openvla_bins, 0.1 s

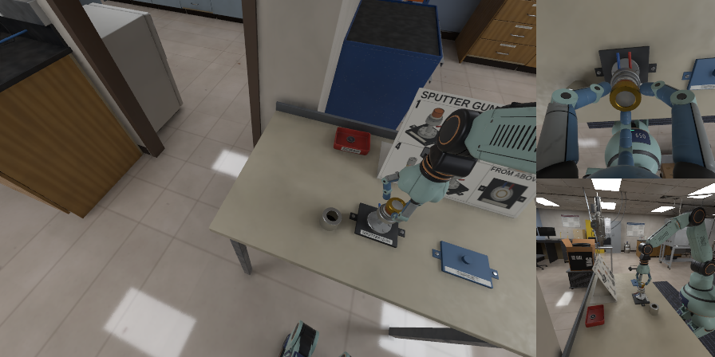R 336 69 563, 0 56 83, 56 69 -46, 46, tips 0 -32 145, 26 16 146, -26 15 146. Base. Camera 638, 0 -56 -83

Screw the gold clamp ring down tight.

128 128 128 128 102 90 87 128 128 128 129 128 128 127 128 128 128 128 128
